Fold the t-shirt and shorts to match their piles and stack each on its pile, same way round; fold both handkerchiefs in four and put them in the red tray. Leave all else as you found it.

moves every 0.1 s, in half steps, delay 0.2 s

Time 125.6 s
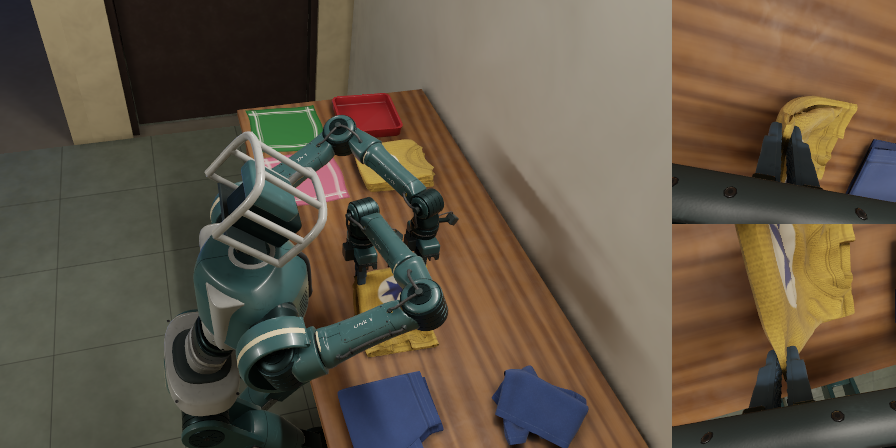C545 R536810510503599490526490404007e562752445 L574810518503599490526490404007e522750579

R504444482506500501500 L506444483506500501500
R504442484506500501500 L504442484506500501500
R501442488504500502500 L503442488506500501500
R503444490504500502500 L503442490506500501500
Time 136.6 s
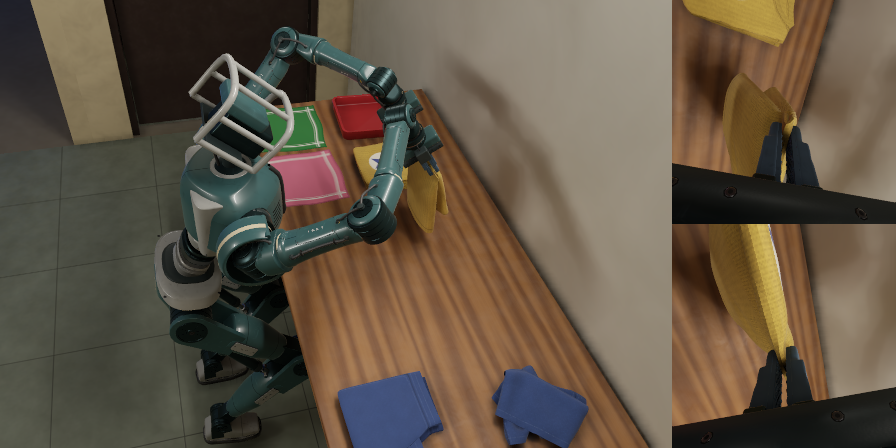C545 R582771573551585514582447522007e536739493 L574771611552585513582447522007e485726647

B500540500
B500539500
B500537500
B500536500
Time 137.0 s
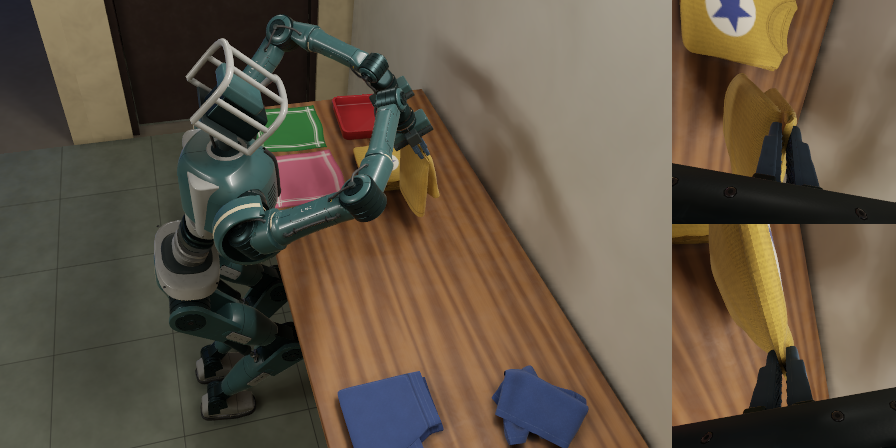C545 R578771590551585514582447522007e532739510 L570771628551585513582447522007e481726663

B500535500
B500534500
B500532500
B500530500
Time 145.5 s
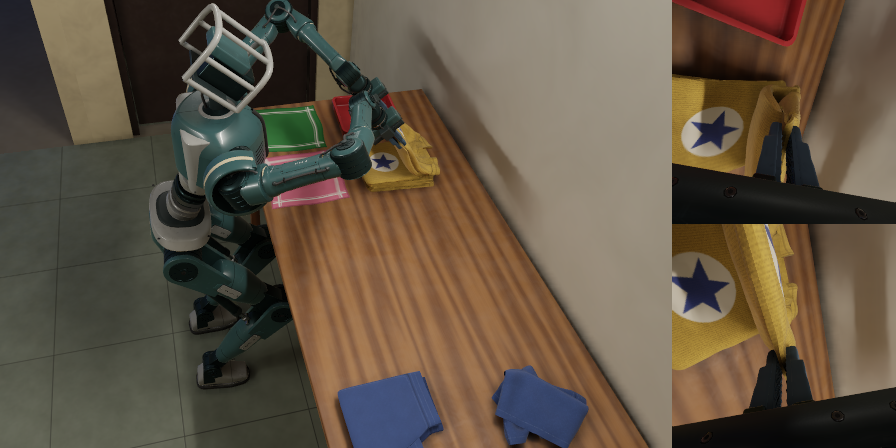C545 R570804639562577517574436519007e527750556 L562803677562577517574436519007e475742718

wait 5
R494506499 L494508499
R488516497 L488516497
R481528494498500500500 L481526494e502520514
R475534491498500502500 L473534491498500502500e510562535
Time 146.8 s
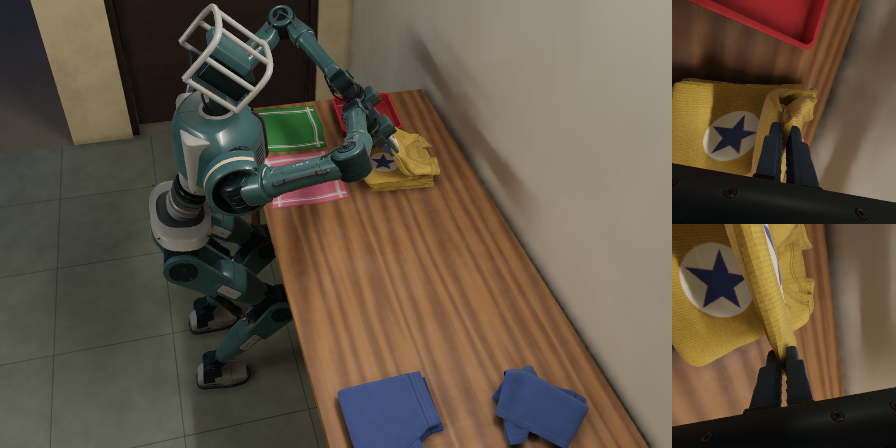C545 R564812637561578516575437520007e528752555 L555811675561578516575437520007e477758727

R471540491498500504500 L471540493500500504500e504576517
R471540493498500504500 L470540495e501566512
R473538491498500504500 L473538493500498504500e499558510
R473538493498500504500 L473536493500500504500e500554504
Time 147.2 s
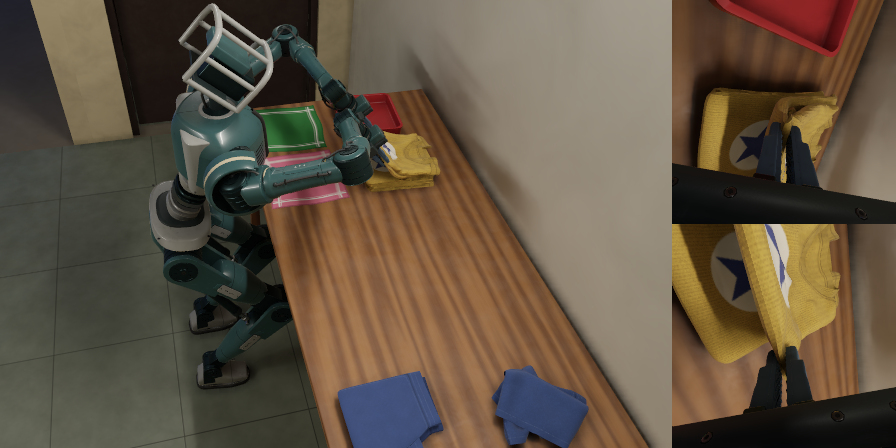C545 R558819635559579516577439520007e529754555 L550819673559579516577439520007e478771730

R477532493500500504500e504510502 L477532493500500504500e498548504
R481526494500500504500e504510500 L480526496500500504500e496538504
R487518494e504508500 L486520496e498526502
R490512497 L490514497e498516502
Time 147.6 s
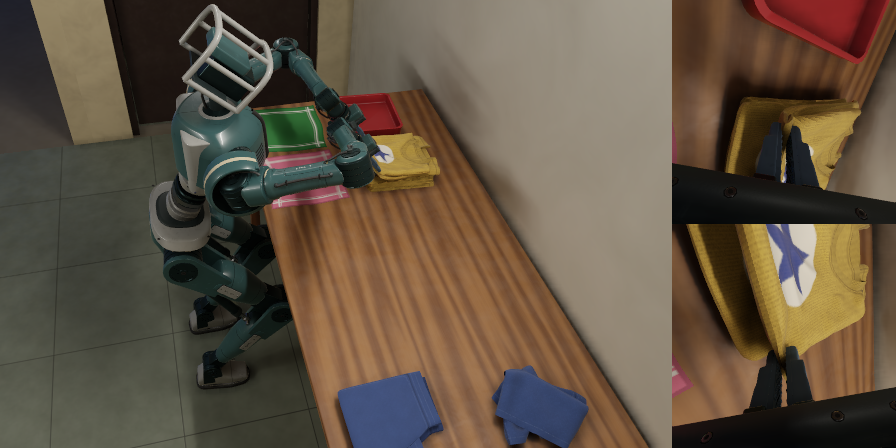C545 R553827634557581515578441520007e530757556 L544826672557581515578441520007e478783731

R496506500 Le500506500
hold
hold
hold
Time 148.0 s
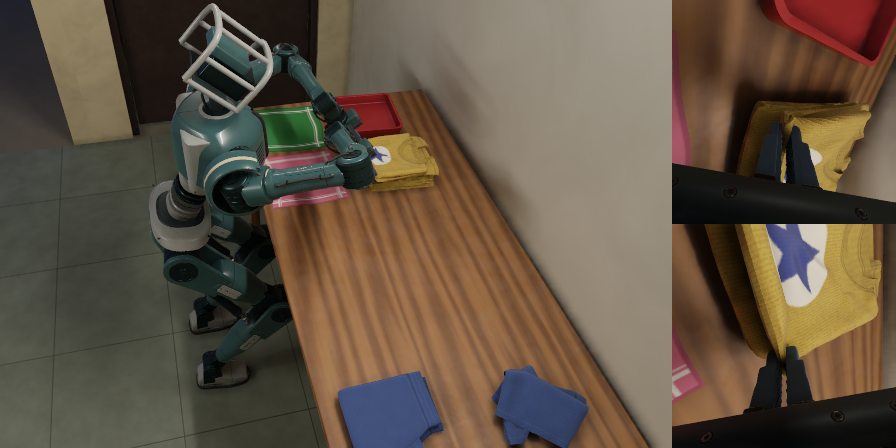C545 R550830633556582515579442520007e530758556 L542829671556582515579442520007e478787731

hold
R496502498500500502500 L494504499498500502500
R490506497498500504500 L490506499498500504500
R488508497497498506500 L488506499499498506500
R488506497 L490506497499498506500
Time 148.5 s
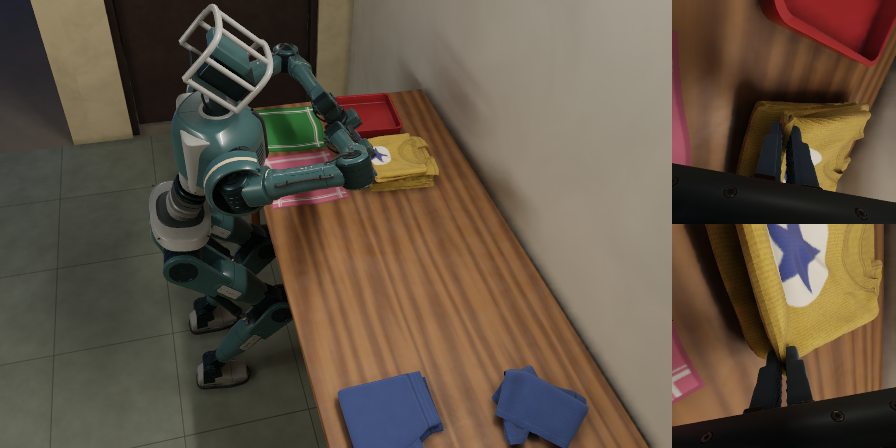C545 R550830633555582515579443520007e530759556 L542830671556582515579443521007e478787731

R494504497500500504500 L494504497
hold
hold
hold
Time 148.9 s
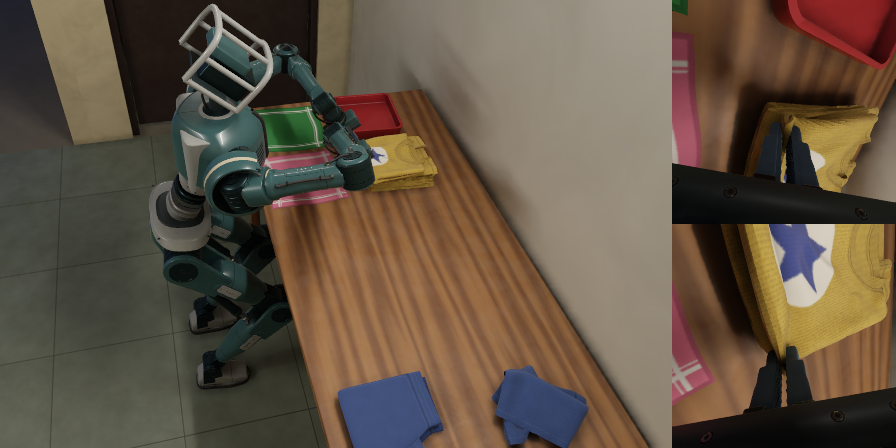C545 R548831633553584514581445521007e530759556 L540831671553584514581445522007e478787731

hold
R498500498500500502504 L498500500500500502504
R496498498498500504513 L496500500500500504513
R494498499497500506500 L496498500497500506500
R494500499497500508500 L494498499497500508500
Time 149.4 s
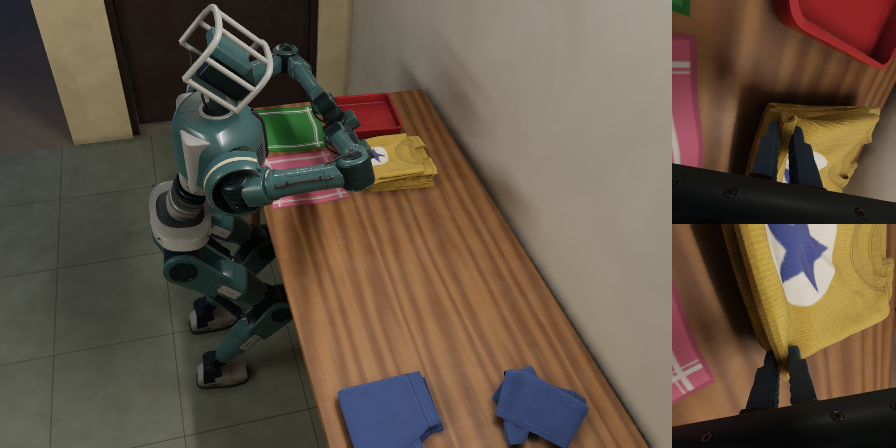C545 R548831633552585514582447521016e530759556 L539831671552584514582446522016e478787731

R488502497497500512500 L488500497497500512500
R480502496496500516500 L481502494496500516500
R475502493496500518500 L475502493496500518500
R471502493496500518503 L471502493496500518503
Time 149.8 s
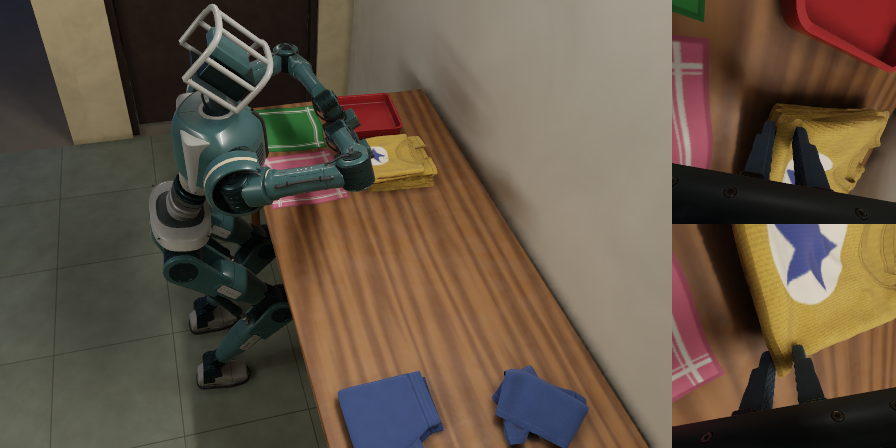C545 R545831632544589512586454523020e530759555 L537831670544589512586454523020e478787731

R471502493496500518500 L471502491494500517500
R473500493496500518500e498494498 L473500491494500517500
R475498493494500517497 L475498493496500518497
R475494493494500517500 L477496493496502518500
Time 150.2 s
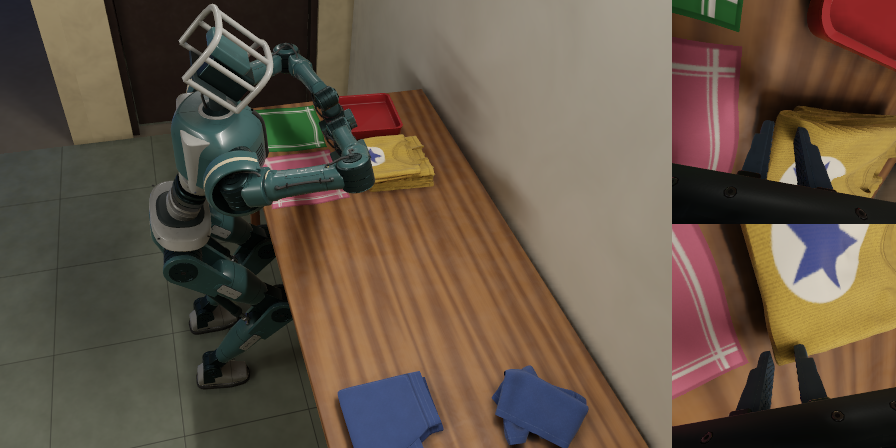C545 R539832630532594509591466524023e530759554 L531831668532594509591466524023e478786731

R477490493496502516500 L480492496496502516500
R478486496498504514503 L484484496496504514504
R480476496499506512500 L488474497497506512500
R482466496497508510500 L492468497497506510500
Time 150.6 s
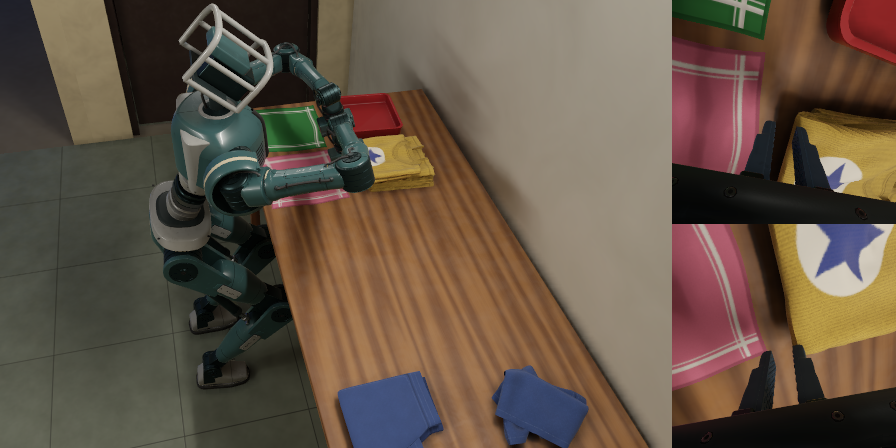C545 R535830629523597506594477524020e530758554 L527830667523597506594477524020e479786730

R486462496497506508500 L494464497497506508500
R488464497497504508504 L494464499499506508500
R492474499499504506500 L496472500499504506500
R494482499500504504500 L500482500500502504500
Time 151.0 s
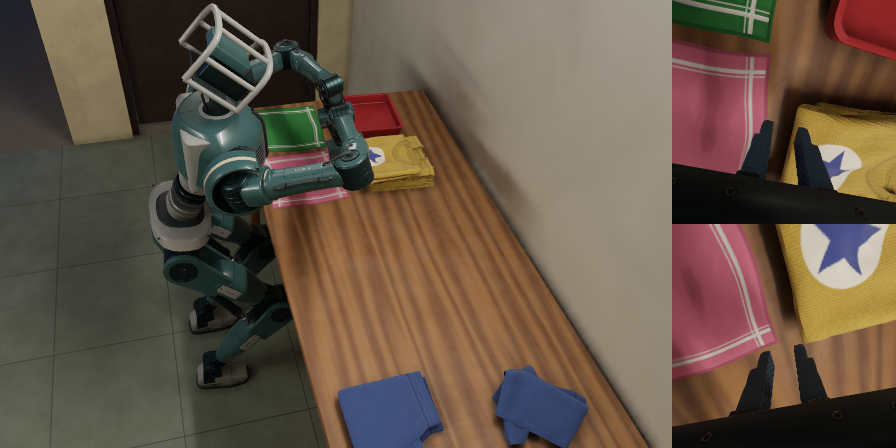C545 R531822628515599503597484520024e529755553 L525822667516599503597484519024e479782730

L500492500
R500496500
hold
hold
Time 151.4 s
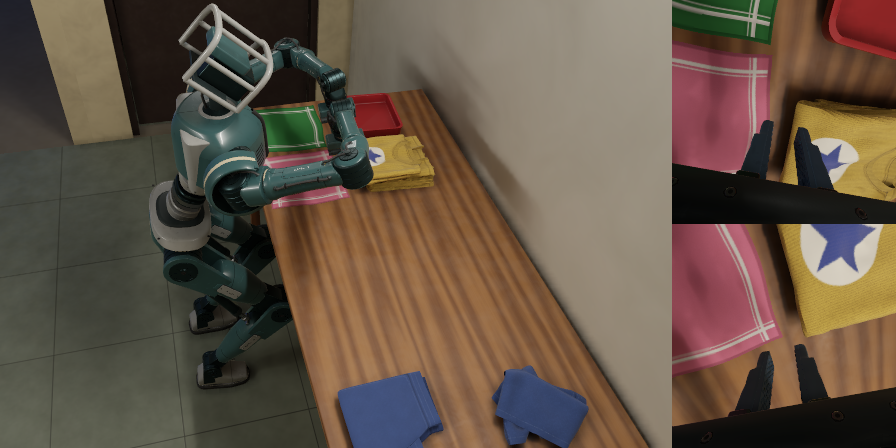C545 R530820628514599503597486518024e529754553 L525819667514599503597486518024e480781729

R504500500500504500500 L506500501502504500500
R510498501502508498500 L510498503502508500500
R520494502504516498500 L517494506504516498500
R530490503506522499500 L525492509506524497500
R536490506508530497500 L531492511508530497500
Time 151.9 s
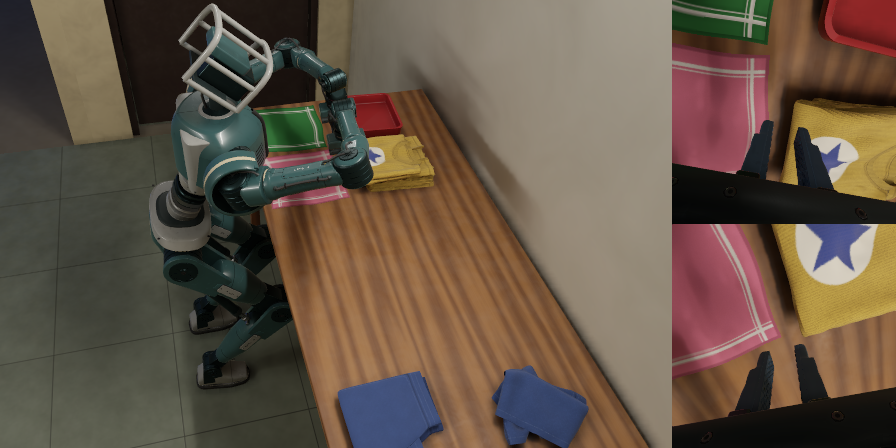C545 R531820628514599503598486515024e529754553 L526819667514599503598486515024e480781729

R540490506509534495503 L537492512508532497503
R544490507509534495500 L539492514508534497500
R545492507508534497500 L539492514508536497500
R545496507510536497500e498492504 L539494512508536497500
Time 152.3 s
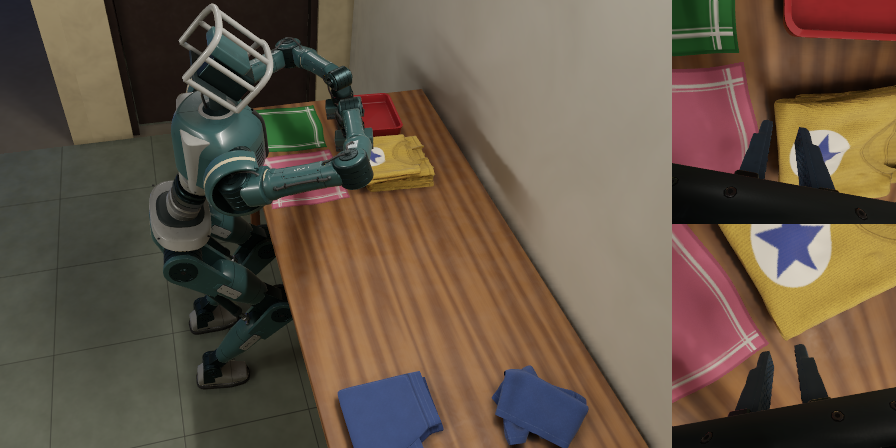C545 R539818629517598505598483494027e528754553 L532817669517598505598483495027e481780728

R544496507511536495500e499496506 L541496513508536497500
R544494507509536495500e501500508 L541498513508536497500
R545496507509536495500e501500510 L541498513511536495500
R545498507509534495500 L541498513511534495500
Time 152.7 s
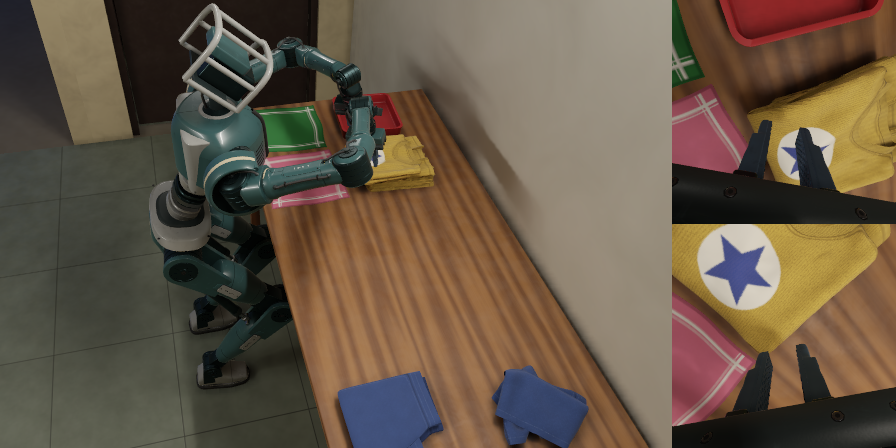C545 R548816631521598507593482468027e528754554 L540816672520598506593483468027e483778726

R545498509510534497500 L541498513510534497500
R545502509512534497500 L543500513510534497500
R545504509512534497503 L543502513510534497503
R545504509513532495500 L541504513512532497500
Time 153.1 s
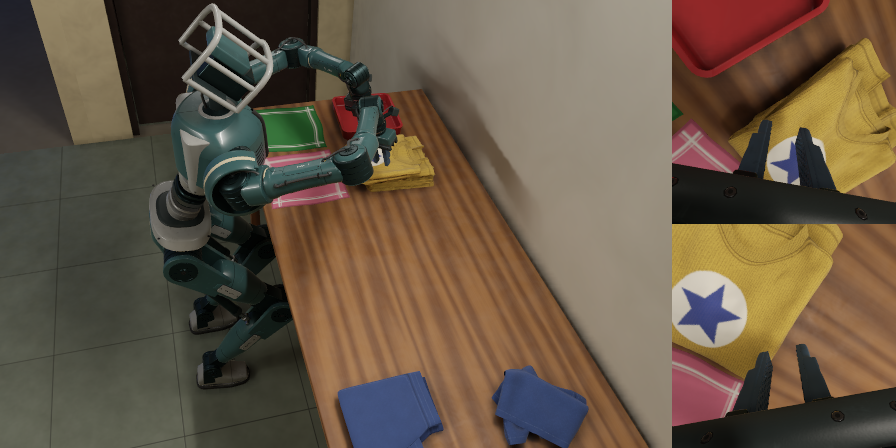C545 R558816632525597507581483444027e529754556 L549816674525597507581483444027e484778725

R545504509513532495500 L543506515512532497500
R545508509512532497500 L543508513512532497500
R547510511512532497500 L543510513512534497500
R547512511512532497500 L543512513512534497500
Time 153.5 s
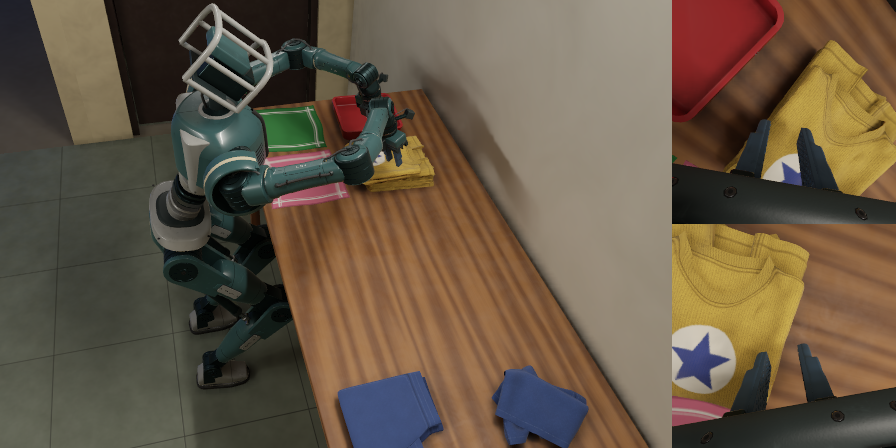C545 R567817634529595509565487425030e530756559 L558817677528596509565488425030e487777722

R545512509510532497500 L543514513510532497500
R541512509510528497500 L541514511510528497500
R539512508511526495500 L537512512510526497500
R533512508508522497500 L529510507508522497500
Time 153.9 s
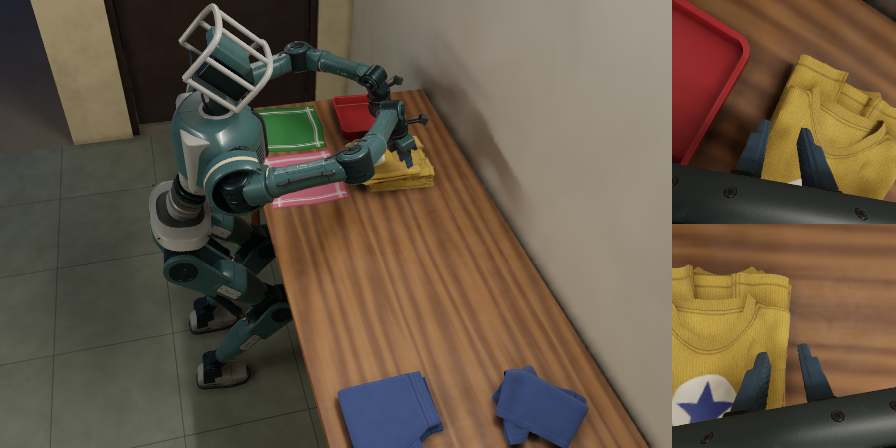C545 R578820637533594509542494410030e531760564 L568820680533594510542495410030e490778718

R527510507506518499500 L525510507506518497500
R518506504506514499500 L517508506504514498500
R510504503504508498500 L512504503502508500500
hold
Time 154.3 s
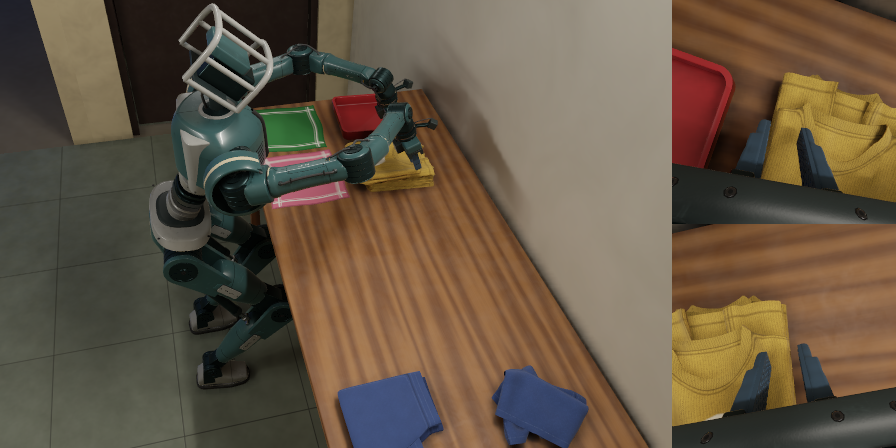C545 R585822638535593509529499404030e531762567 L574822682536593510529499404030e491779717

R502500500
hold
hold
R502512502 L502514500
R502526504 L502526500
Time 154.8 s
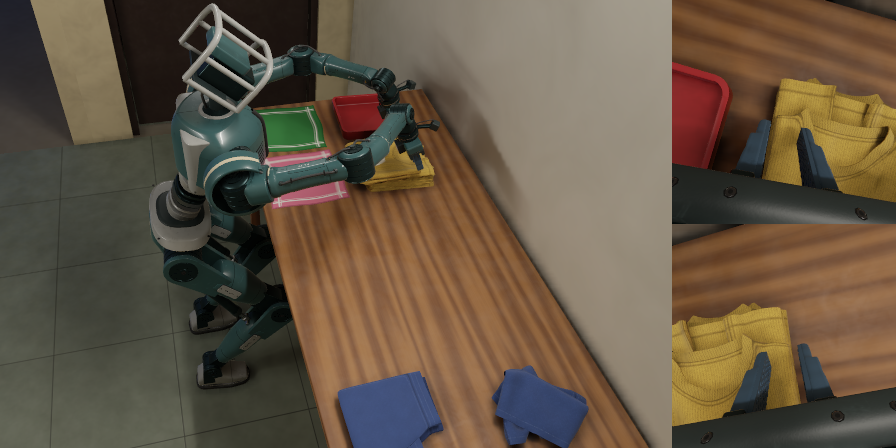C545 R586822638536593510526500403030e531763567 L576822682536593509526500403030e491779716

R501536506 L502536498
R501534506 L504532498
R502528504 L502528498500502500500
R502518502 L502520500
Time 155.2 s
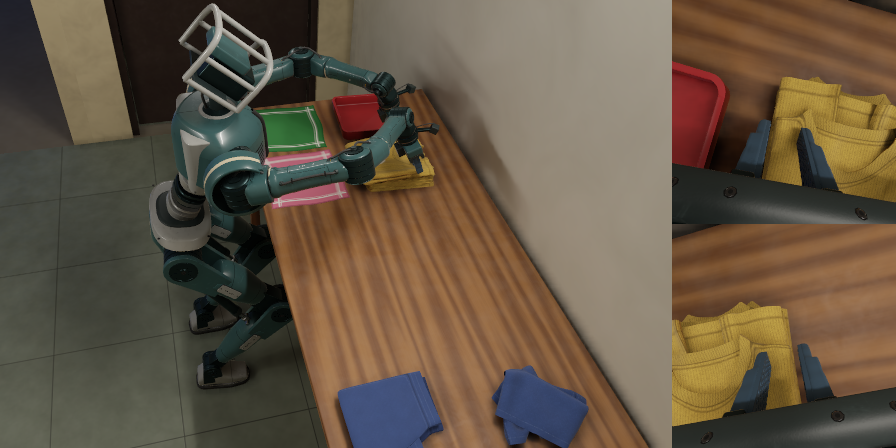C545 R586827639536593510526500403030e532765568 L576827682536593509526500403030e491781716

R500510502
R500504502
hold
hold
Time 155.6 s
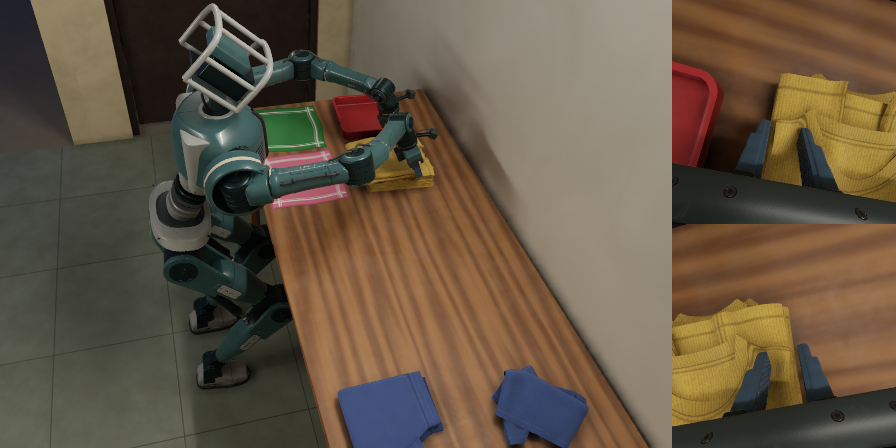C545 R586831640536593510526500403030e532767569 L576831682536593509525500403030e491783716

R500500502500500500494 L500500498500500500495
R500500504500500500489 L502500496500500500489
R500500504
R498500504500502500493 L500502496500500500494
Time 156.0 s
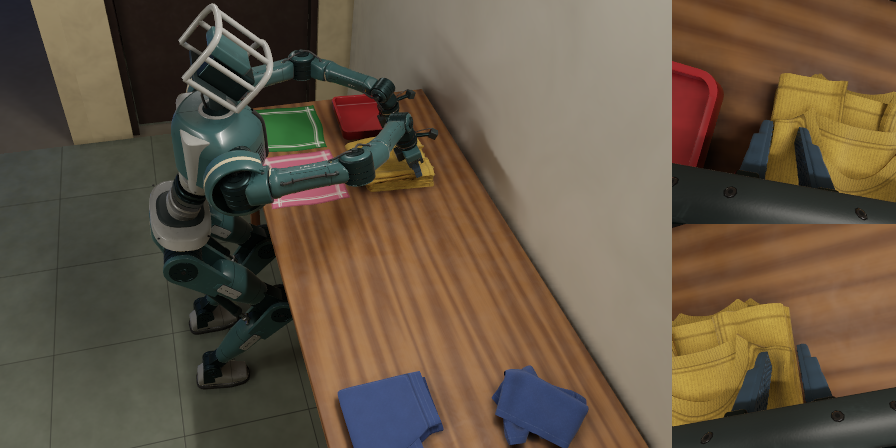C545 R586831640536593510526500403024e532767569 L576831682536593509525500403021e491783716

R498500504 L500500496
R500500504500500500494 L501500494500500500494
R499500506500500500494 L503500494500500500494
R499500506 L503502494
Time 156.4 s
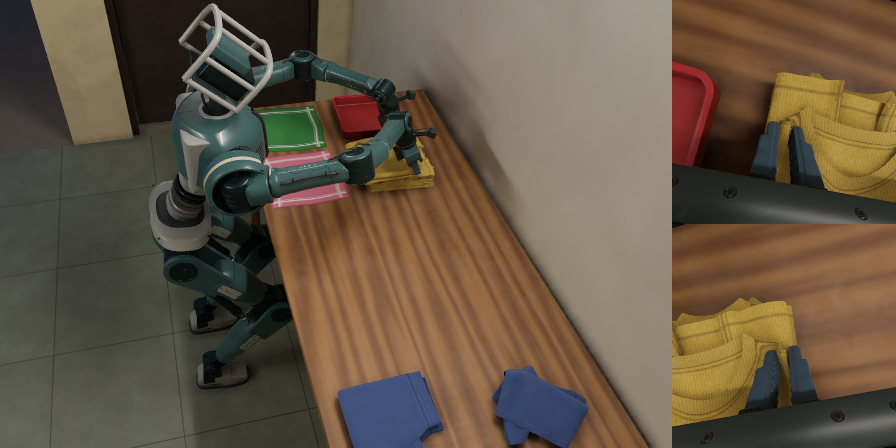C545 R586831641536593510525500403005e532767570 L577831681536593509525500403005e492783715

R500500504 L502502496
hold
hold
hold
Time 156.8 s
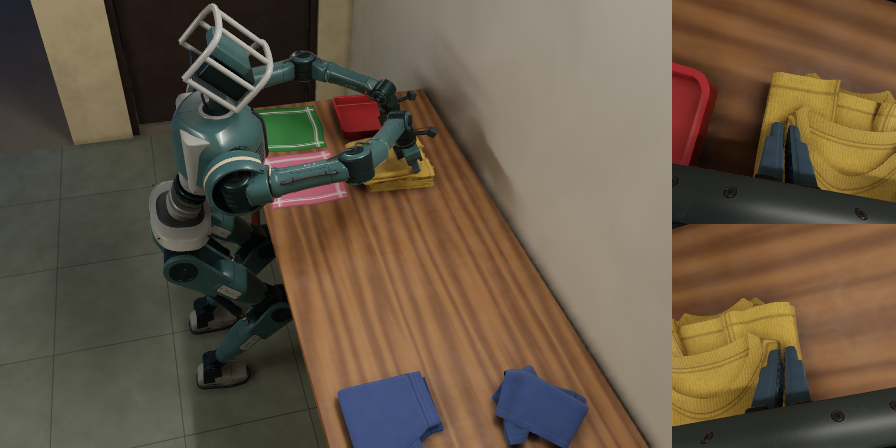C545 R586831642536593509525500403005e532767571 L577831680536593509525500403005e492783714

R500496500 L500496500
R500490500 L500490500
R502480502 L502480500
R504476502 L504474500
R506474503 L506472501
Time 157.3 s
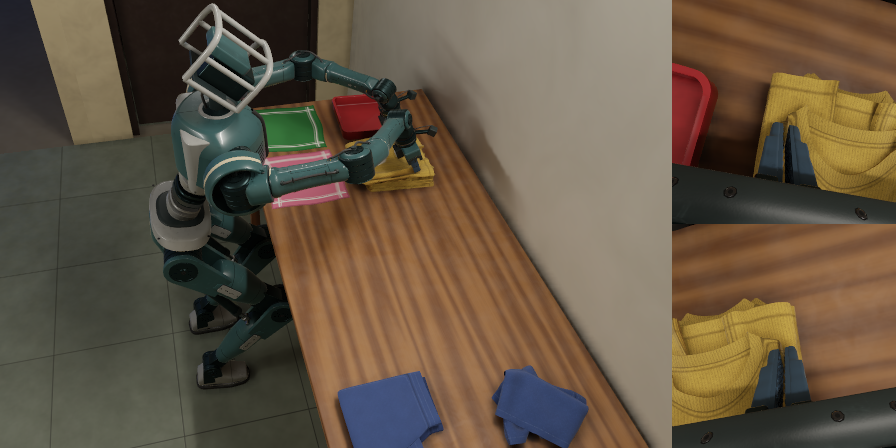C545 R586830642536593510525500403005e532767571 L577830680536593509525500403005e492783714

R508474501 L508474501
R512476503 L510478503
R514480504 L513480506
R518482504 L519482506
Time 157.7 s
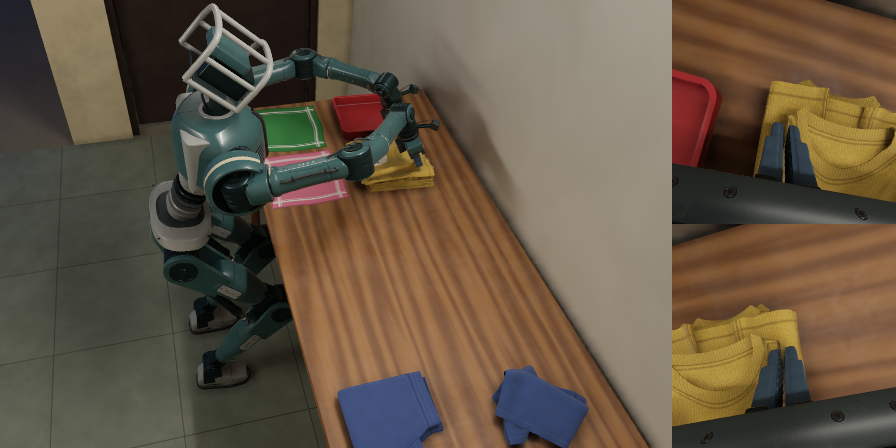C545 R587824642536593510525500403005e532765572 L578824680536593509525500403005e493780713

R523486507 L524486505
R523498507 L521496506
R521508506 L519508506
R519516506 L517518506
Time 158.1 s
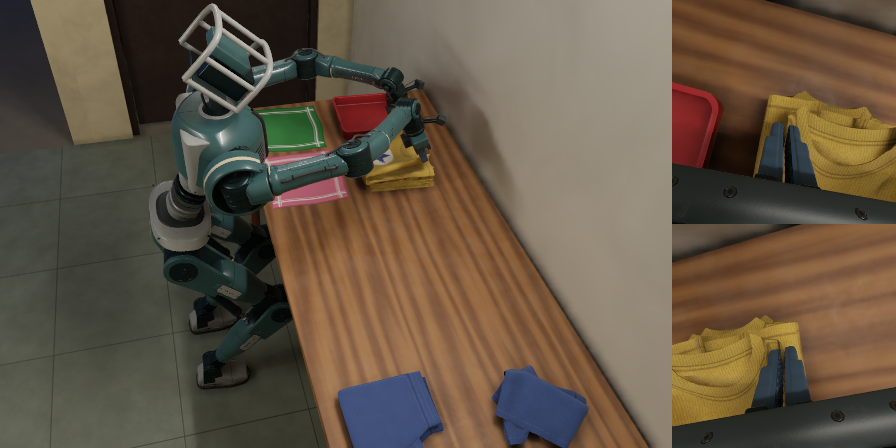C545 R592821643536593509525500403005e531765575 L582821681536593509525500403005e495778710

R518524504 L518526504
R516528504 L516528504
R514524504 L512524503
R510522503 L508520503
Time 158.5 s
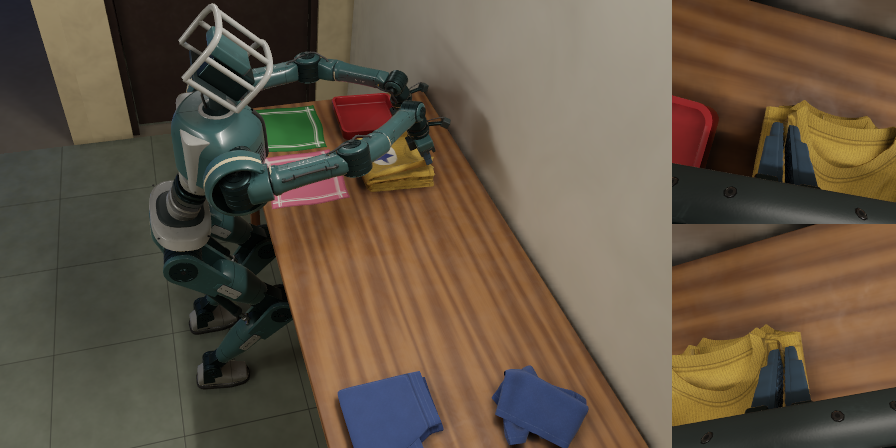C545 R596826645536593509525500403005e531769580 L587826682536593509525500403005e497781706

R508518501 L506520501
R504514500 L504516500
R502510500 L502510500
hold
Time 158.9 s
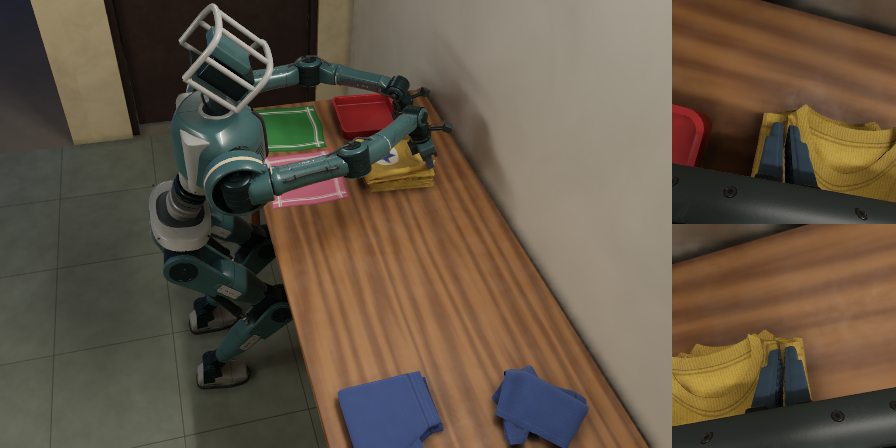C545 R598830645536593509525500403005e531772582 L588830683536593509525500403005e498783705

hold
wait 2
R500500498500498500504 L500500504500500500504
R502500496500498500513 L499498506500500500513
R503498494 L499498506
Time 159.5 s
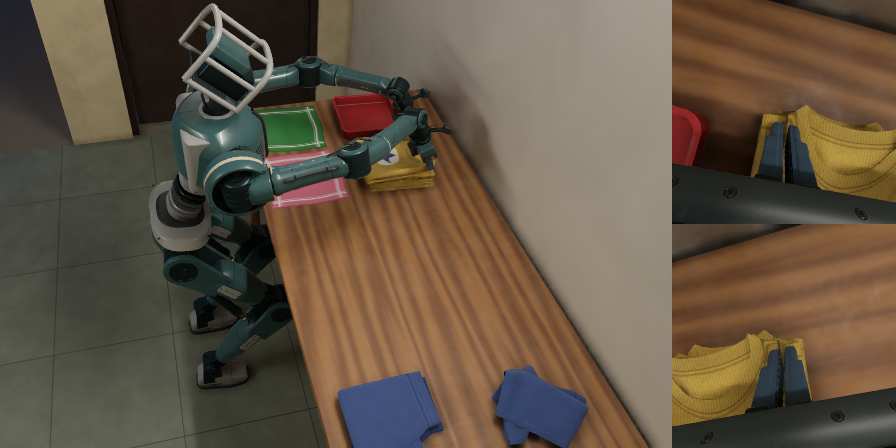C545 R598830645536593509525500403005e531772582 L588830683536593509525500403005e498783705

R503498492500502500505 L497498506500500500504
R503498488 L497498510
R504498486500500500500 L496498514
R504498482 L496498518
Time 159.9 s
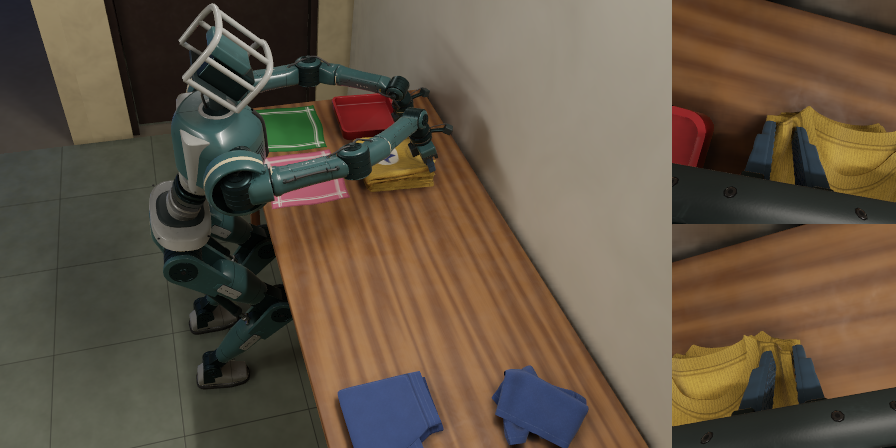C545 R598830644536593509526500403020e531772581 L588830684536593509525500403019e497783706

R504498480 L494498521
R504498480 L494498521
R504496480500500500504 L494496519500500500504
R502490482 L494488517
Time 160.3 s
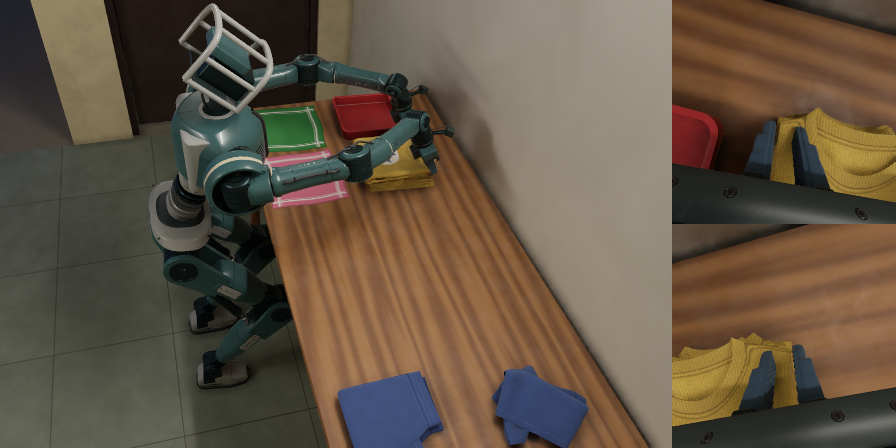C545 R599829640536593510526500403020e532771577 L587829688536593509525500403019e496783709

R500480484500500500504 L490480515
R494468483 L485470510
R488462481 L481462510500500500504
R482462478498494502500 L477462504502504502500
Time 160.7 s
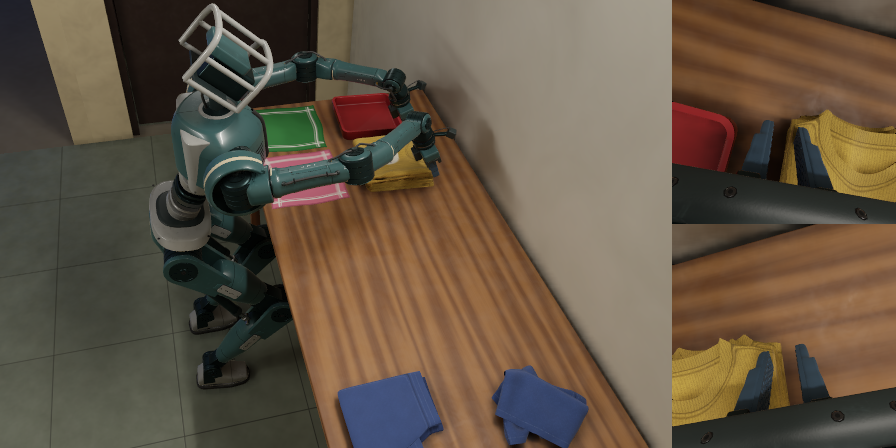C545 R599827636536593510526500403025e532770573 L585827691536593509525500403023e494782712

R479466473496488504505e497468470 L472466499503510506503
R474470467493482507500e496472463 L462470494503520510500
R464472460491476509503 L451470492503524512503
R453474454489472511500 L437472487505526513500
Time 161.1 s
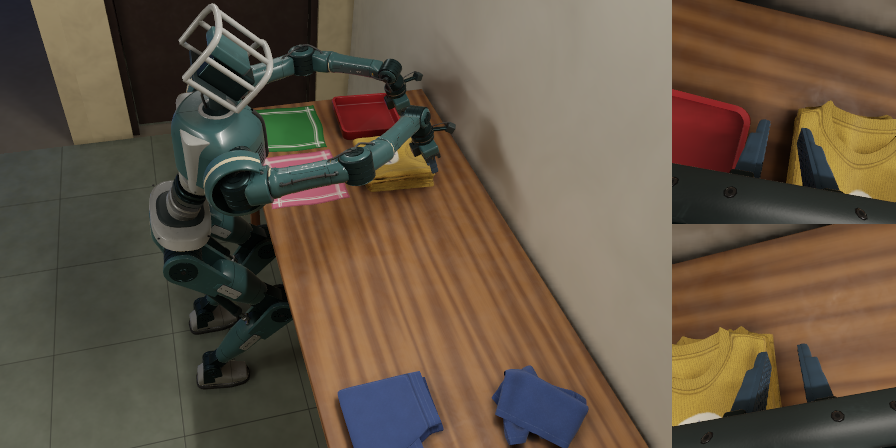C545 R596819632535593510530499405030e532764567 L580819692535593509522501402030e492778715

R443474447489472509500 L426476482505528513500
R436476441489474509500 L414476480504528515500
R431476436489474509505 L408476478504526515505
R431480436489476511500 L406480475505524513500
